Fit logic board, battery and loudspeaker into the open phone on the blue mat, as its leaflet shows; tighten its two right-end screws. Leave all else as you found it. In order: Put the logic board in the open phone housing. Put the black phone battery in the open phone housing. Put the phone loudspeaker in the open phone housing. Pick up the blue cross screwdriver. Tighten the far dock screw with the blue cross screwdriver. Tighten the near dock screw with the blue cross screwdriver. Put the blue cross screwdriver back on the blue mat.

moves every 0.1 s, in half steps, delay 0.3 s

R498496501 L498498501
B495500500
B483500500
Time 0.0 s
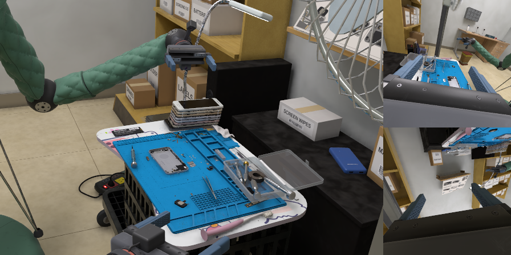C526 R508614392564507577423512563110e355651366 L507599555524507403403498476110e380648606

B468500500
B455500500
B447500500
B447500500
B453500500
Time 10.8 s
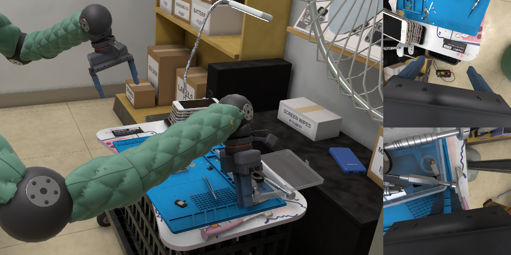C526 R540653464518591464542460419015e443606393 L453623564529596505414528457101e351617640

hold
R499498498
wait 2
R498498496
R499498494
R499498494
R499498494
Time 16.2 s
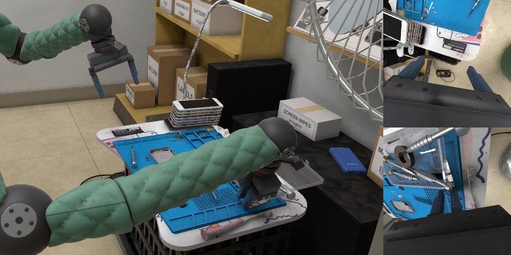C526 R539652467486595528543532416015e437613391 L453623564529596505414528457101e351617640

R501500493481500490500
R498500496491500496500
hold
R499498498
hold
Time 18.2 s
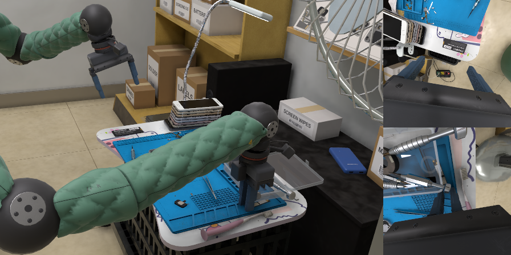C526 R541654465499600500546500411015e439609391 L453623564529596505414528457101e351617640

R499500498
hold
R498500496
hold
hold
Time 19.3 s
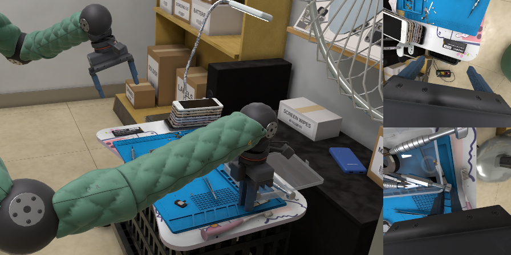C526 R540654465500600500546500411015e439610390 L453623564529596505414528457101e351617640

hold
hold
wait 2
R500498496
hold
hold
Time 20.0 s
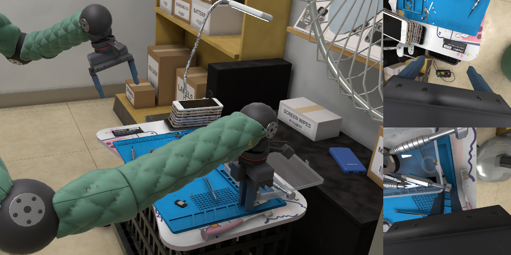C526 R540654465500600500546500411015e439610390 L453623564529596505414528457101e351617640

hold
R499494498
R500492496497500499500
R503488489485500492500
R508486482472500486500
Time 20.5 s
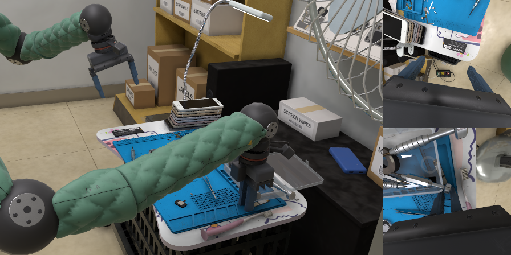C526 R540654465500600500546501411014e439610390 L453623564529596505414528457101e351617640

R514484475465500480500
R512488475462500480500
R507494480468500483500
R506498486480500488500
R502500492490500494500
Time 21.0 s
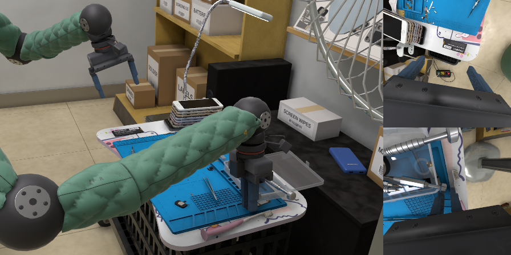C526 R543652461510597480544477413015e441607390 L453623564529596505414528457101e351617640

R499502498
R496502502
R496498502
R497496504
R497498504
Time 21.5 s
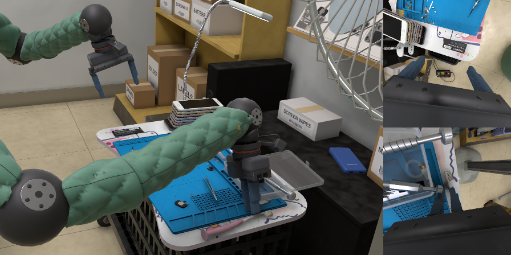C526 R544653459517593467542462417015e442605390 L453623564529596505414528457101e351617640

R496498502
hold
hold
hold
R499494498
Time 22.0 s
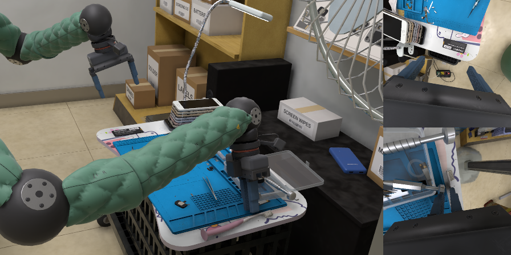C526 R543652460517593467542462417015e442605391 L453623564529596505414528457101e351617640

R499488498500500500485
R499488498
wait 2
R498496501504500503500
R495498507515500508500
R491502512528500514500
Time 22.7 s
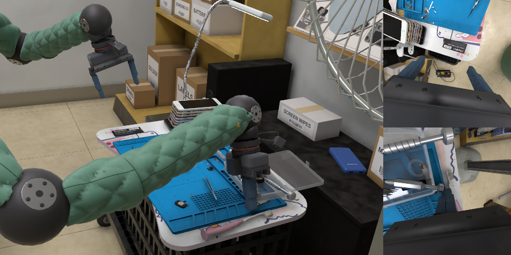C526 R543651459517593466542462417000e443605390 L453623564529596505414528457101e351617640

R488504516537500519500e492512502
R488504520544500522500
R488502520545500524500
R489500517546500523500
R491496516546500523500
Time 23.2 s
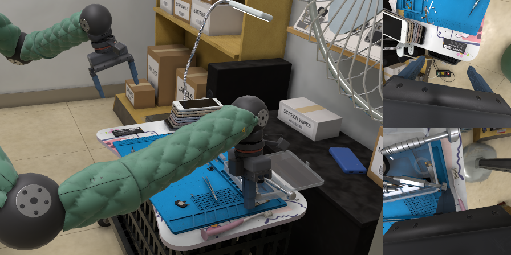C526 R542652462508598484545482412000e441607390 L453623564529596505414528457101e351617640

R490496515546500523500
R491496514541500521500
R493498508532500517500
R496500505518500508500
R498500501
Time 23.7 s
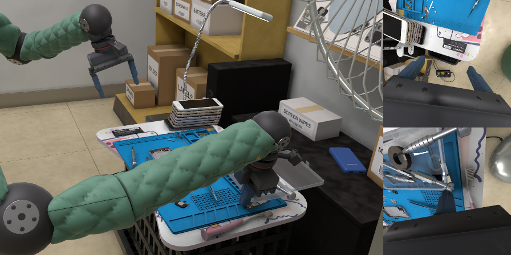C526 R539652467487596526543529415000e437612391 L453623564529596505414528457101e351617640

R498500501
R499500498500500500500
hold
R500498496
hold
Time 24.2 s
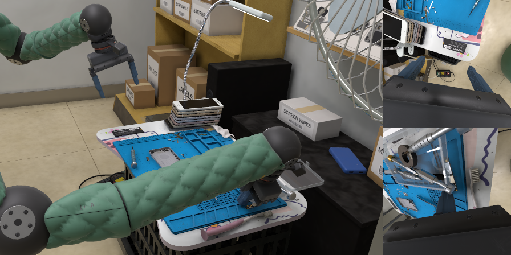C526 R538653469479589540541545421000e436615393 L453623564529596505414528457101e351617640

hold
hold
R501498497
hold
hold
R499496498
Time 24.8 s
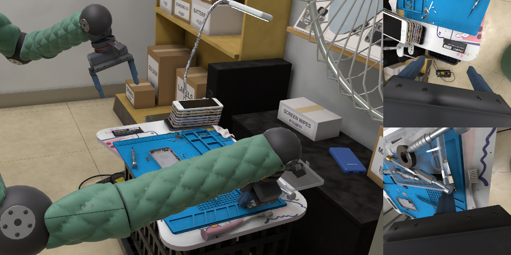C526 R538653468479589540541545421000e436615393 L453623564529596505414528457101e351617640

R497494499
R497490499
R497490499
R499490498499500498500
R502494495487500493500
R504498491475500486514
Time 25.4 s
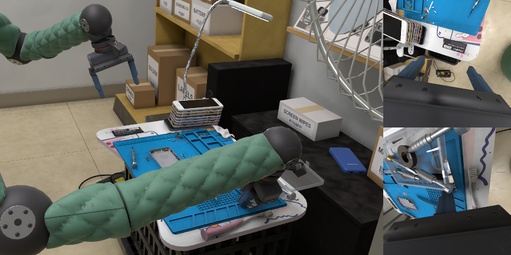C526 R539652468479589540541545421000e436614393 L453623564529596505414528457101e351617640

R503500489463500481500
R504500486456500478500
R504498486459500479500
R504498486468500483500
R502498492481500490500
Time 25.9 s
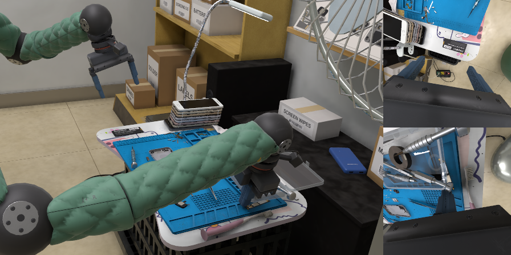C526 R539652466489597520544522413010e437612391 L453623564529596505414528457101e351617640

R501500497
R497502499
R497500499
hold
hold
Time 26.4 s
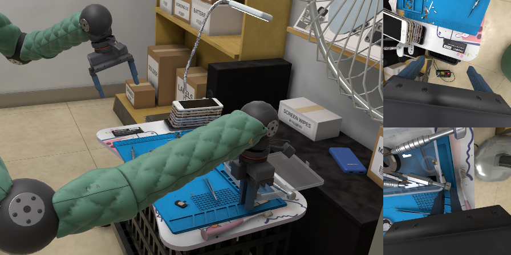C526 R540653464500600500545500411014e439609390 L453623564529596505414528457101e351617640

hold
R498500501
R498502501
R499502498
R499502498
R499502498
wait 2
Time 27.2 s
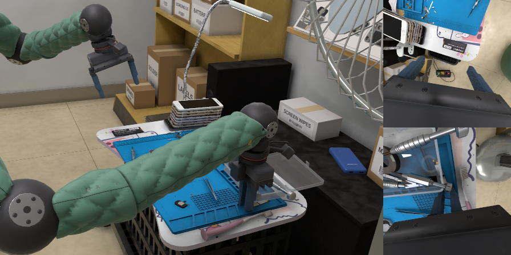C526 R540654465499600500545501411014e439610390 L453623564529596505414528457101e351617640

hold
hold
R500502496
hold
hold
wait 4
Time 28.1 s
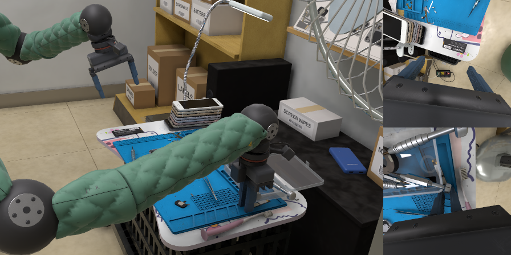C526 R540654464499600500545501411014e439610390 L453623564529596505414528457101e351617640

hold
R500498500500500500496
hold
R499498498499500498496
R499498498499500498497
hold
R497498499501500502497
R497498499501500502497
R498498501502500499497
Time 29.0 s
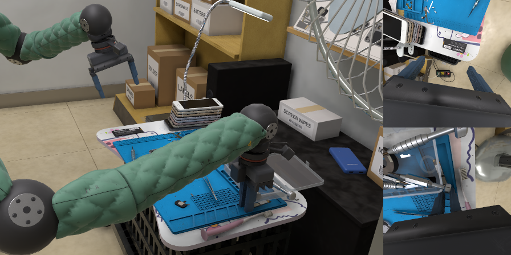C526 R541654464500600500545500411012e439610390 L453623564529596505414528457101e351617640

R498498501502500499497
R499498498500500500497
R499498498500500500497
R499498498500500500497
R499498498500500500497
R499498498500500500497
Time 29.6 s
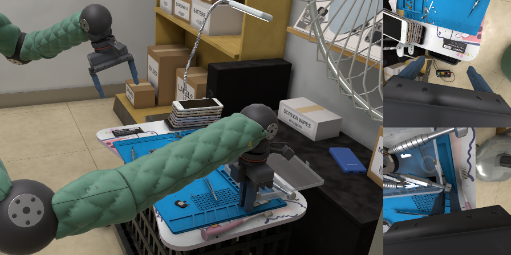C526 R540654464500600500545500411012e439610390 L453623564529596505414528457101e351617640

R499498498500500500497
R499498498500500500497
R499498498500500500497
R499496498500500500497
R499494498500500500497
R497492499502500499497
R495492498502500499497
R490494494500500500497
R485494492500500500497
R478496489500500500497
R474496485500500500497
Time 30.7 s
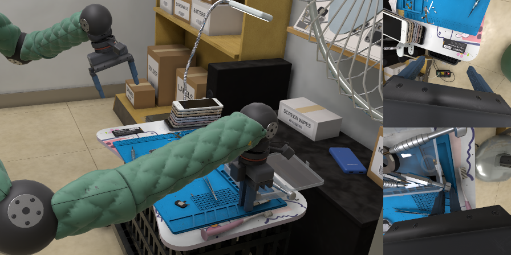C526 R540654464500600501545501411012e439610390 L453623564529596505414528457101e351617640

R470496482500500500497
R468496483500500500505
R468498483
R467496481
R468490483e487504475
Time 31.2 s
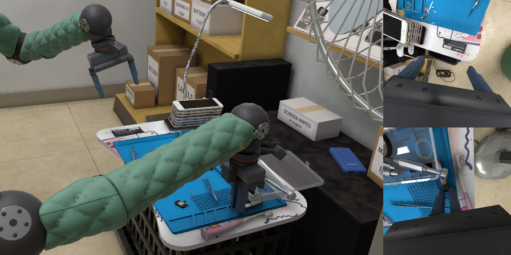C526 R534653461500600500545500411012e435612384 L453623564529596505414528457101e351617640

R469484485
R471476484
R471472484
R477474487
R484482491
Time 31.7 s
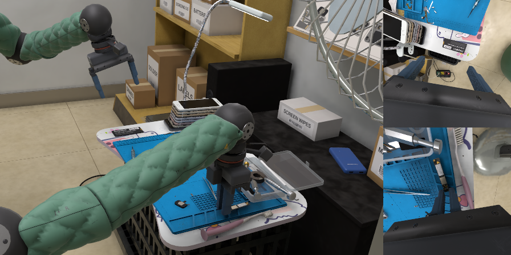C526 R526652457500600500545500411012e430614376 L453623564529596505414528457101e351617640

R491488496
R496494497
hold
R497498499
hold
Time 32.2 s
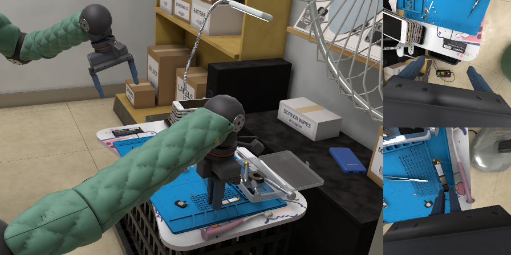C526 R521646454500600500545500411012e428614372 L453623564529596505414528457101e351617640

hold
R498494508502494495500
R494492519502486490500
R490486532504476482500
R489480547505466475500
R483476561504454469500
R481476571500448466500
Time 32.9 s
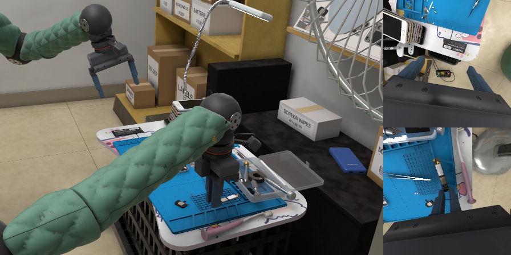C526 R520646456503600501550499413012e428614371 L453623564529596505414528457101e351617640

R477478576496446468500
R475484579495444473500
R471492581491442482500
R468500581486444491500
R469504578481444499500
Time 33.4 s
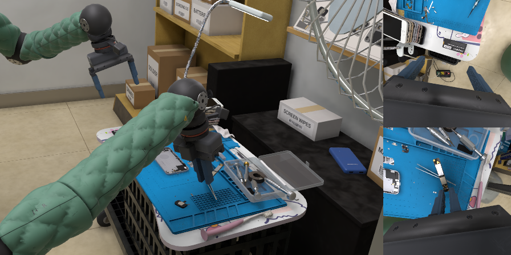C526 R516641473528596508579482441012e427614370 L453623564529596505414528457101e351617640

R467508574479444507500
R466510568476450515500
R466514564476454522500
R467516556475456525500
R471516547479460525500
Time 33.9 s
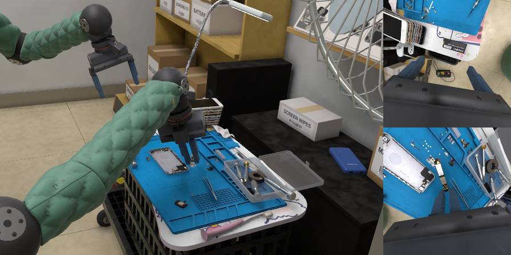C526 R508642495529595510596472493012e435609379 L453623564529596505414528457101e351617640

R477514537484468520500
R485512526490478515500
R491508514496488509500
R496506505
R497500499500500500500
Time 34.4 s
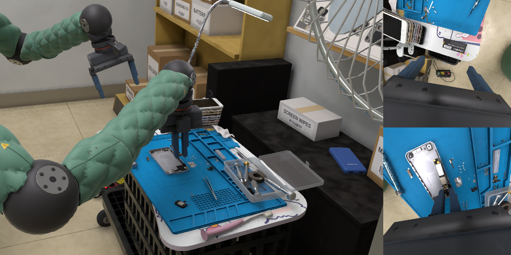C526 R501647510506600497594495534012e445604397 L453623564529596505414528457101e351617640

hold
hold
R500498500500500500500
hold
R499500498
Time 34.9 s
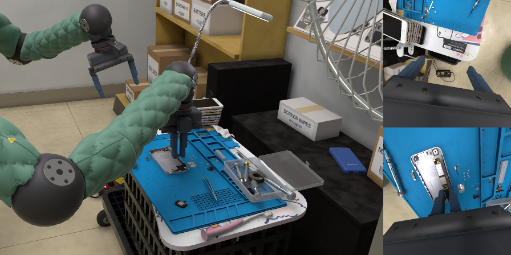C526 R499649512503600495592500539012e446603400 L453623564529596505414528457101e351617640

R499504498
R499508498498498501500
R497510499
R497508499
R499506498
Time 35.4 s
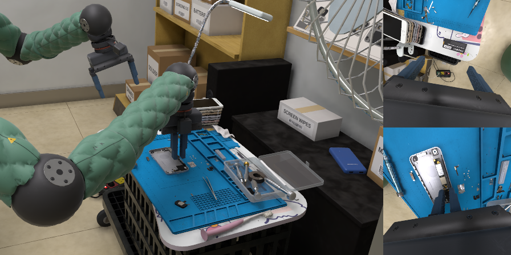C526 R500650512502600495592500539012e446604400 L453623564529596505414528457101e351617640

R499504498
hold
R497500499
R499498498500500500510
R499498498500500500506
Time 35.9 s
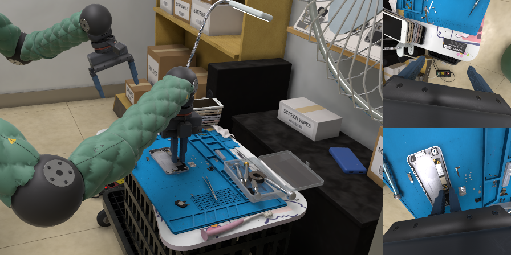C526 R499652512502600494592501539012e445604401 L453623564529596505414528457101e351617640

hold
hold
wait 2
R499492498 L502506495500500504500
R498486496501502497500 L507518492498500510500
R499476485505510493500 L513536486498500517500
